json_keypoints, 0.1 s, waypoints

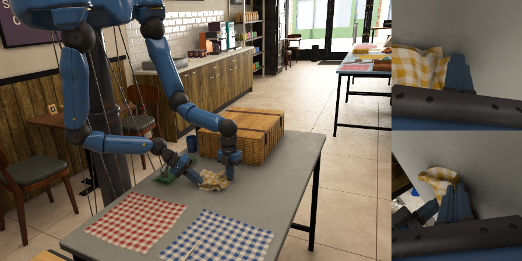R 416 -30 822, 72 19 -67, -68 0 -73, 3. L 519 59 813, 1 -1 -100, 100 -1 1, 0. Base. Camera 993 -974 1451, -49 80 -34, 87 49 -7
{"right": {"points": [330.2, -52.6, 902.0, 424.4, -30.1, 830.1, 408.4, -30.0, 813.1]}, "left": {"points": [518.2, 59.7, 933.3, 529.3, 58.7, 813.4, 509.3, 58.9, 813.2]}, "base": [0.0, 0.0, 0.000]}

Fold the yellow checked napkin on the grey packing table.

{"right": {"points": [331.3, -52.7, 902.6, 425.8, -29.7, 831.1, 408.5, -29.7, 812.7]}, "left": {"points": [527.3, 59.8, 933.0, 538.3, 58.8, 813.1, 518.3, 59.2, 812.9]}, "base": [-0.6, 0.0, 0.000]}
